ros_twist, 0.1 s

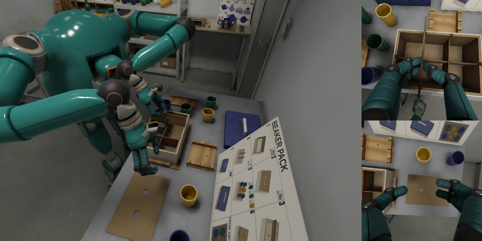R 560 -217 184, 37 9 -93, 47 -88 10, 53, tips 0 -36 133, 12 35 134, -12 35 134. L 398 22 128, 48 25 -84, 38 -92 -5, 0, tips 0 8 145, 12 -7 146, -12 -7 146. Base. Camera 792 -452 645, -39 63 -67, 83 55 3

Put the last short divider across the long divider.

right_twist: {linear: {x: 0.000, y: 0.000, z: 0.000}, angular: {x: 0.00, y: 0.00, z: 0.00}}
right_gripper: {position: 0.053}
right_thumb: {thumb_x: 0.000, thumb_y: 0.000, thumb_z: 0.000}
right_index: {index_x: 0.000, index_y: 0.000, index_z: 0.000}
right_middle: {middle_x: 0.000, middle_y: 0.000, middle_z: 0.000}
left_twist: {linear: {x: -0.012, y: -0.007, z: -0.049}, angular: {x: 0.07, y: -0.12, z: 0.00}}
left_gripper: {position: 0.000}
left_thumb: {thumb_x: 0.000, thumb_y: 0.000, thumb_z: 0.000}
left_index: {index_x: 0.000, index_y: 0.014, index_z: -0.002}
left_middle: {middle_x: 0.000, middle_y: 0.000, middle_z: 0.000}
cmd_vel: {linear: {x: 0.000, y: 0.000}, angular: {z: 0.00}}
